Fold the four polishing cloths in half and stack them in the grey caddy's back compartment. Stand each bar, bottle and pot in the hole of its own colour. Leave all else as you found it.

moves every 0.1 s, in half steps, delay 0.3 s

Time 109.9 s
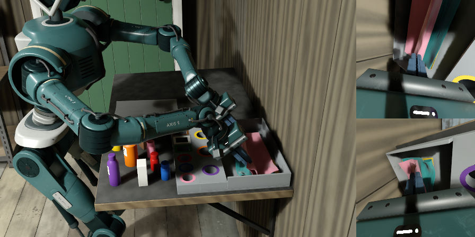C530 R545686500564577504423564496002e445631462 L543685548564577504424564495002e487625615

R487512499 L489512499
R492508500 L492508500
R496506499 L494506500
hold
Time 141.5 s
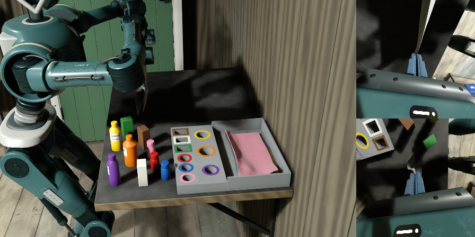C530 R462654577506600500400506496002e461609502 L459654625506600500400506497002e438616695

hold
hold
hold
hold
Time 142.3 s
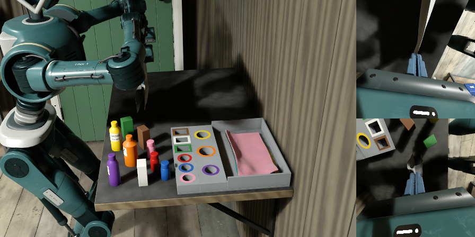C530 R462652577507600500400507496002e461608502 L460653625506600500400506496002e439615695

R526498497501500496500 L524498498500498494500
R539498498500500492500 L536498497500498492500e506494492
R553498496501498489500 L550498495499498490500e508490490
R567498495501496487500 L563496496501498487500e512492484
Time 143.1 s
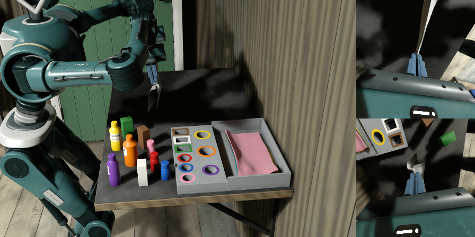C530 R476652576515599500401515495002e460608501 L473652624515599501401515495002e441614693

R584496490502496483500e501498502 L578496490502496483500
R581496485502496483500e497494495 L574494483502496483500
R578494475502496483500 L570494473502496483500
R572496467502496485500 L565496464502494483500
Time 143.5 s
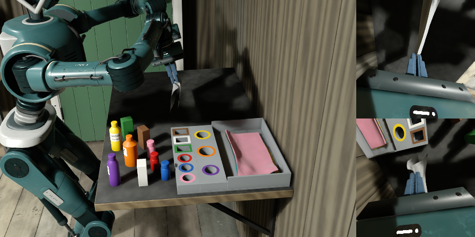C530 R494651575526597502404526493002e460608501 L490651622526597502404526493002e444613688

R567496457502494485500 L559496456502492483500
R563498448502492485500 L552496447502492485500
R559498443502492485500 L544496441502492485500
R556498438502492485500 L543498435502492485500
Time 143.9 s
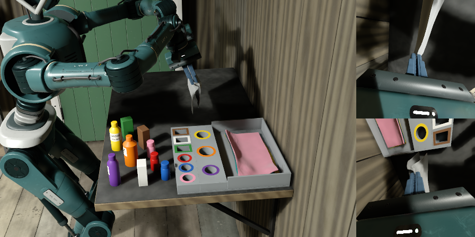C530 R510650569536593504407536490002e460608499 L505650617537593505408537489002e450613680

R554498438502492485500 L540498434502492485500
R554498438502492485500 L541498435502492485500
R551498443503494487500 L536498441502492485500
R546498447503494487500e485506473 L533498446501494487500
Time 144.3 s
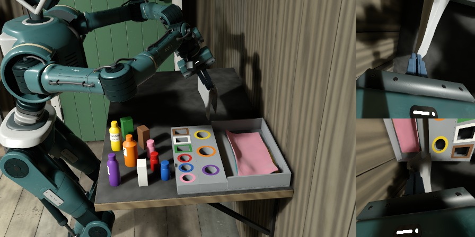C530 R523650557545589508412546485002e457611492 L515649604546589509413546485002e456612667

R536498457501494489500e486500479 L528498456501496489500
R529498468502496491500 L522500465502496491500
R519500478500498494500 L515500478500496494500
R513498486501498496500 L509498485499498496500
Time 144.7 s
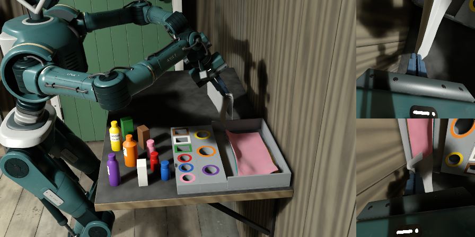C530 R533649545553584512418554482002e453614485 L523649592553584512418554481002e460611653

hold
R501500498 L501500498
hold
hold
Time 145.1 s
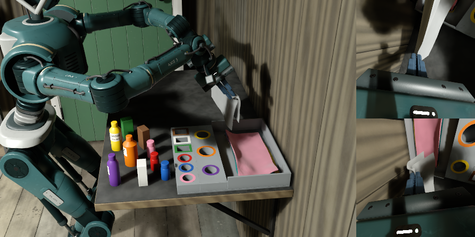C530 R537649541556582514420557480002e452614482 L525649587556582514421558480002e460611646

B500500499
B506498490
B515495474
B525492457
B531490447
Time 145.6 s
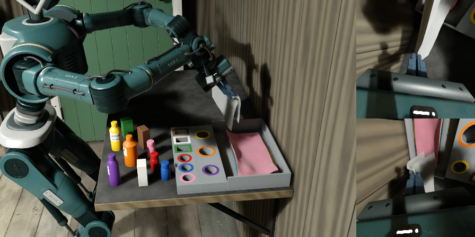C530 R537649540556582514420557480002e451614482 L526649587556582514421558480002e460611645

B530490448
B523492460
B512496479
hold
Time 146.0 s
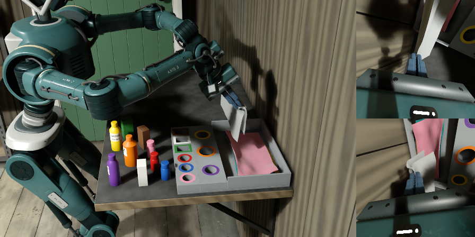C530 R541650520557582507419557489002e449614471 L534649568557582507419557489002e476611633

hold
hold
hold
hold
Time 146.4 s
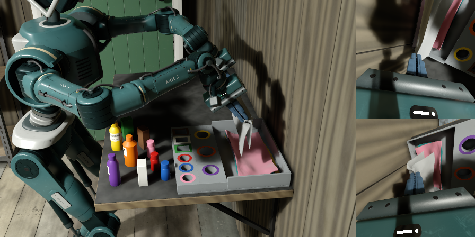C530 R542650505557582503418557496002e447614464 L539649553557582503418557495002e486611623

hold
hold
hold
hold
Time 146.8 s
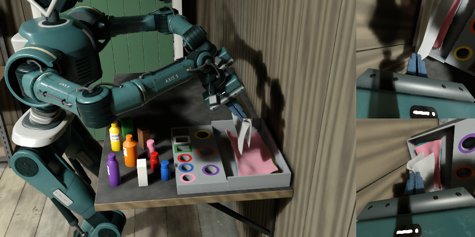C530 R542650506557582503418557495002e447614464 L539649554557582503418558495002e485611623

hold
hold
hold
hold
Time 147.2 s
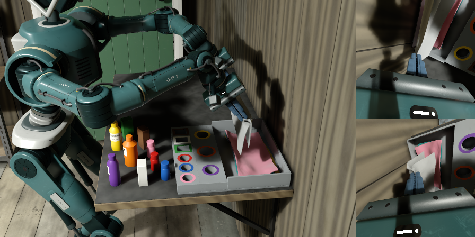C530 R542650506557582503418557495002e447614464 L539649554557582503418557495002e485611623

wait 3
R504500499 L504500499
R507502496 L507502496
R513504493499500498500 L513504493501500498500
R518506489501500496500 L518508489501500496500
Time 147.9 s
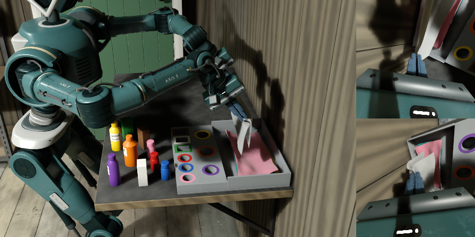C530 R542649506557582503418557495002e447614464 L539649554557582503418558495002e486611623

R526508487500500494500 L525510485501500496500
R531508486500500494500 L529510484500500494500
R533510485500500494500 L533512485500500494500
R534512487500500494500 L534516487500500494500
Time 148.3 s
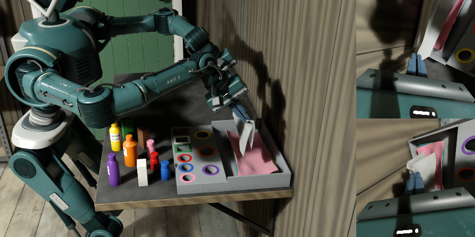C530 R544650504558581503419558495002e447615465 L541650552559581504419559495002e485611621

R533516491500500494500 L531518492500500494500
R532518496500500494500 L530518496500500494500
R531520498500500494500 L531518498498502494500
R529520501 L529520501500502494500
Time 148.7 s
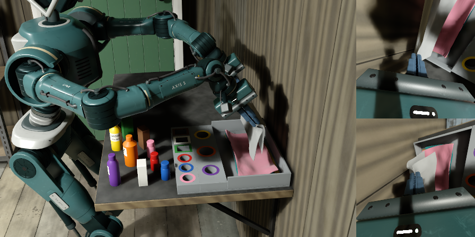C530 R551652501561579504421562495002e449617467 L548653549561579504421561495002e484613615

R527520501501500496500 L530520503500500494500
R525516502500500494500 L527516501500500494500
R523514500500500494500 L523514500
R523512502500500494500 L521512501501500496500
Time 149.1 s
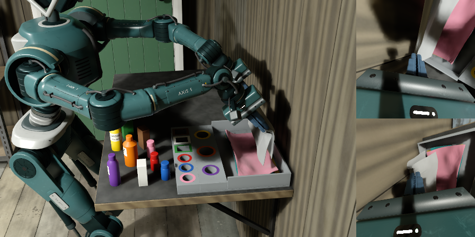C530 R557657501564577504423564495002e452620470 L554657549565576504424565496002e484616613

R521510503500500494500 L519512503500500494500
R517510502 L517510502500500494500
R513510501499502496500 L515510500
R510510499 L510510499499500498500
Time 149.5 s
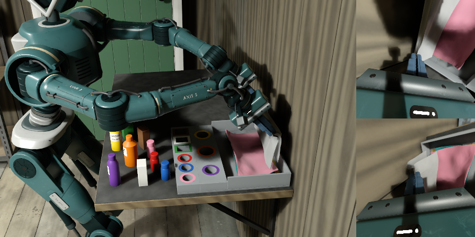C530 R563660501567574505426567495002e455622473 L560660549567574504426567496002e483618610

R504512499499500498500 L504510501
R500510500 L498510501499500498500
R494510500 L492512500
R487512499 L487514499
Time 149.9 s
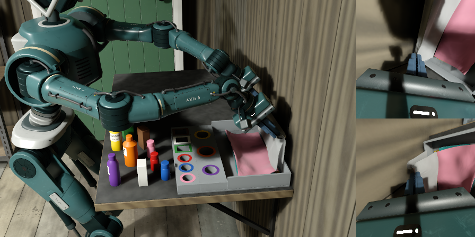C530 R566662501569572504428569496002e456624476 L563662549569572504428569496002e483619609

R483514498 L485514500
R479516499e482500480 L481514499
R479518499 L479516499
R479518499 L479516499
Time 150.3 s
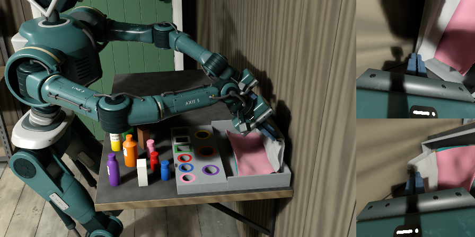C530 R564665501569572504428569495002e455625474 L561665549570572504428570496002e483621610

R479518499 L479518499501500502500
R479518497 L479520499
R479518499501500502500 L481520499
R479520499 L481520499
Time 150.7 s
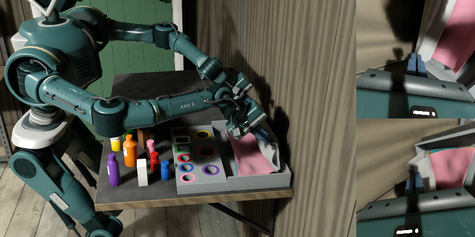C530 R560668501569572504428569495002e452625471 L557668549570572504428570496002e484622613

R479520499 L481518499501498502500
R481520497 L479520499
R481520499 L481520497
R482520501501500502500 L481520499
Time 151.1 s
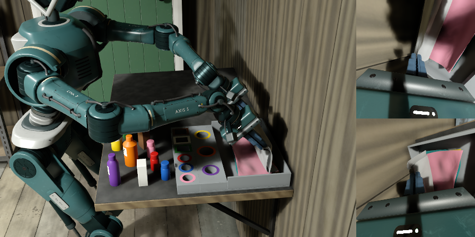C530 R556672501569573504427569495002e449627467 L553672549569572504428569496002e484623614

R483520498 L483520498
R483520498 L483522498
R481522499 L484522500
R482520501 L482520501
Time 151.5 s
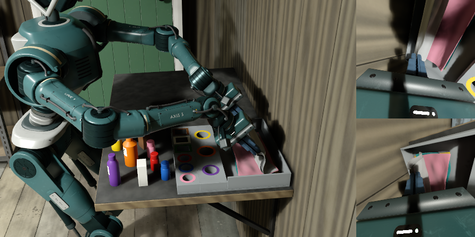C530 R552676501568573504427568496002e447629465 L549676548568573505427568495002e484625615

R482520501 L482520501
R481520499 L481520499
R481520499 L481520499
R481520499 L481520499
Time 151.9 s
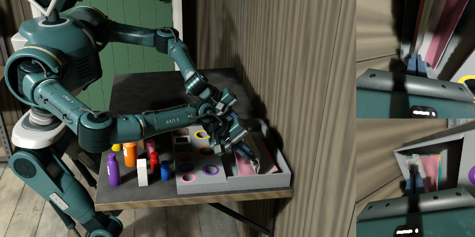C530 R548681500568573504427568496002e444631463 L545681548568573505427568495002e484627616

R481520499 L481520499
R483518498 L483518498
R484516500 L485514498
R487512499 L487512499
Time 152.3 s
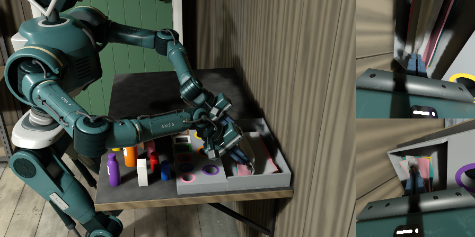C530 R544685500568573504427568496002e442633461 L541685548568573505427568495002e484629616

R491508498 L489508499
R496504499 L494506500
R498502501
hold
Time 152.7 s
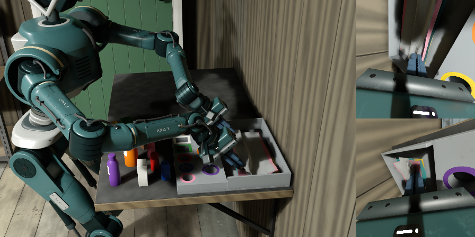C530 R540688500568573504427568495002e439634459 L537688548568573505427568495002e484631616

hold
R500500500
R500500500500500500510
R500500500500500500504e502494499
R500500500500500500508e502494499
R498496501501500502500e502494499
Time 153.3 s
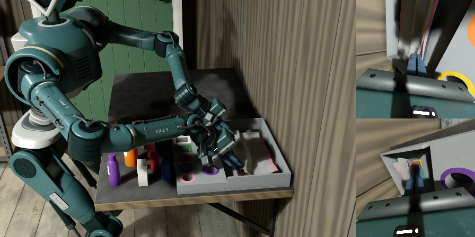C530 R540689500568573504427568496002e439634459 L537689548568573505427568495002e484631616

R496496499499500504515
R498496499499500504500
R498498501499502504505
R500498500499502504500
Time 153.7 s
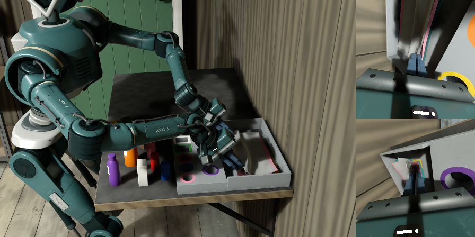C530 R539689500567574504426567496010e439633459 L537689548568573505427568495002e484631616

R500498500
hold
R498500501
hold
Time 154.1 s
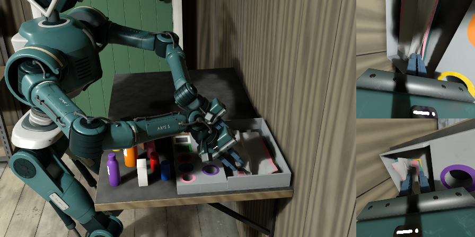C530 R539688500565576503424565496020e440632459 L537689548568573505427568495002e484631616

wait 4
R498500499
R496500499500500500496
R494500500
hold
R496500501
